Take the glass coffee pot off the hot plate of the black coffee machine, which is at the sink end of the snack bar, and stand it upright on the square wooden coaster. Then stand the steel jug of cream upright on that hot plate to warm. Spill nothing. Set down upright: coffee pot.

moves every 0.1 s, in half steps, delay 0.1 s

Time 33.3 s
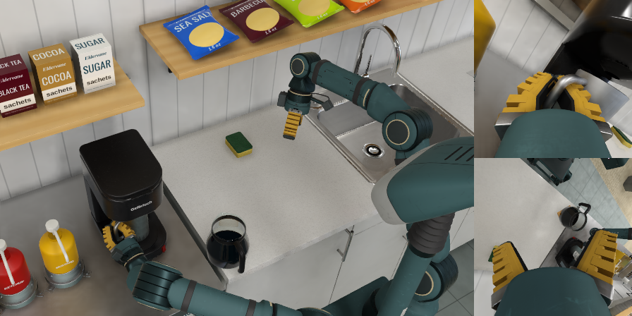C545 R555775557490593465474464411087e616727511 L428835512440473575577455545000e471780429

L500508497483494505500
L500508497476490509500
L499508493470488512500
L500506492467488515500
L500502492469490516520
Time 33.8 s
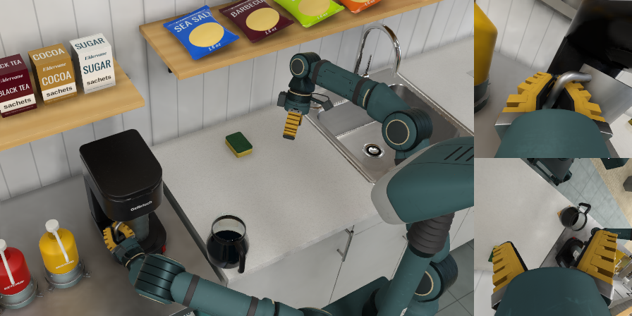C545 R555775557490593465474463411087e616727511 L428837511436483575577474559000e473773431

L500502492469490514500
L499502493470490512500
L500502494474490511500
L500502494481492510524
L497502494489496505500
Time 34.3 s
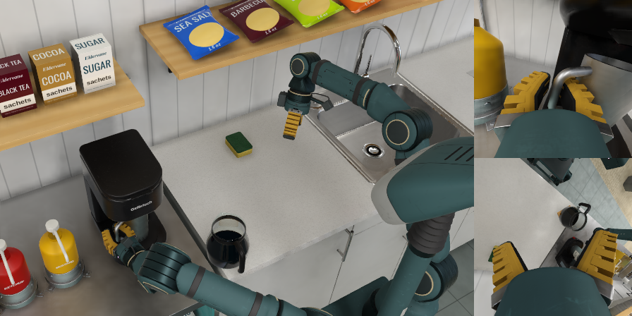C545 R555775557490593465474464411087e616727511 L428837509431494572573498569026e475767433

L495500491
hold
L499500499
hold
hold
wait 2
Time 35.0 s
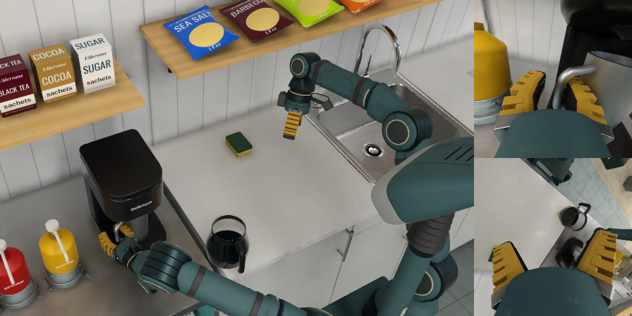C545 R555775557490593465474464411087e616727511 L427837508431495572572500569026e476767433

L500502500
hold
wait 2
L504500499
L510500496
L519502488
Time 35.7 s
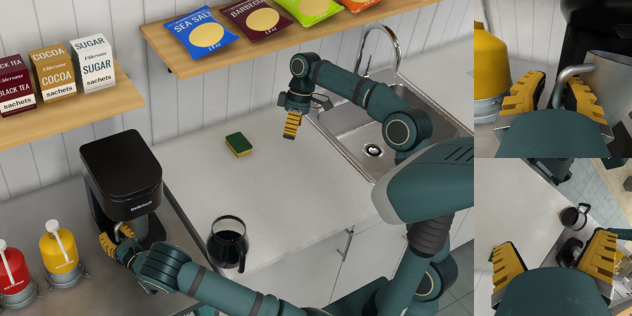C545 R555775557490593465474464411087e616727511 L428838508431495572572500569026e476767433

L527502477
L538502461
L546500447
L552492433
L557480423501500501540
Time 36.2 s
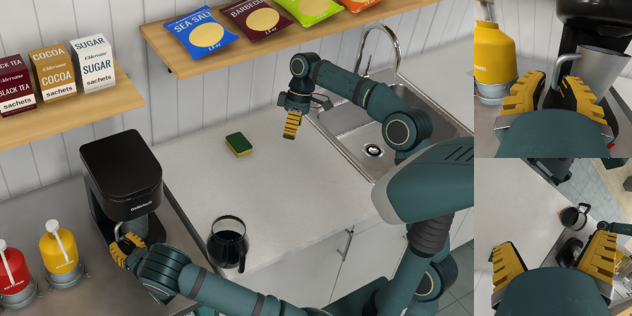C545 R555775557490593465474463411087e616727511 L439837496431495572572500569026e476762428

L552464425501500501540
L547454430500500500540
L537454440500500500540
L526462455500502500540
L512478478500502500523
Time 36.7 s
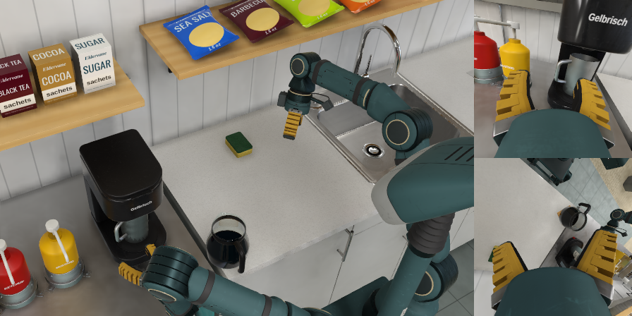C545 R555775557490593465474463411087e616727511 L450827479431495572572500569067e481749417

hold
L500500500
hold
hold
hold
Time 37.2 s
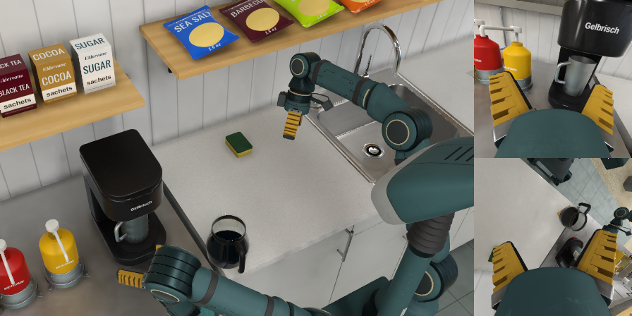C545 R555775557490593465474464411087e616727511 L451826478431495573573500569087e481748417

hold
hold
hold
hold
hold
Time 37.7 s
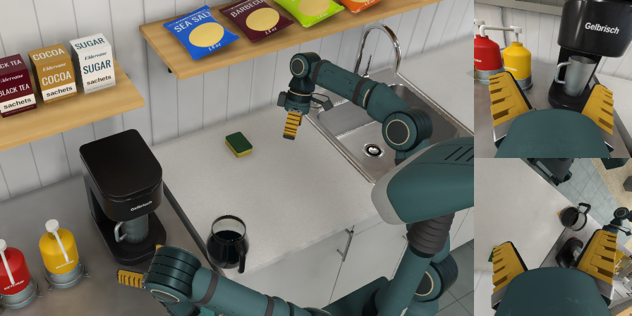C545 R555775557490593465474464411087e616727511 L451826478431495573573500569087e481748417

hold
hold
hold
hold
hold
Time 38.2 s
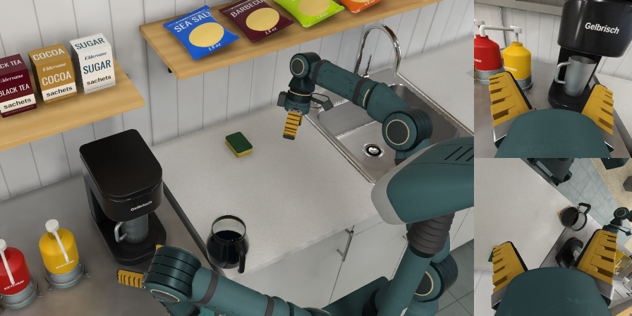C545 R555775557490593465474464411087e616727511 L451826478431495573573500569087e481748417

done
